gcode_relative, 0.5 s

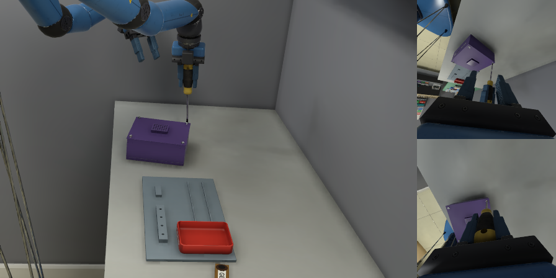R 639 153 214, 13 8 -99, 84 -54 7, 32. L 587 328 247, 11 -59 -80, 99 7 9, 44. Base. Camera -185 -1236 735, 51 76 -40, 85 -51 11

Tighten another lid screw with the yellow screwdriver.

T1 G91 G1 X-3.0 Y-0.3 Z11.3 A-3.5 B-1.5 C24.3 S0.0
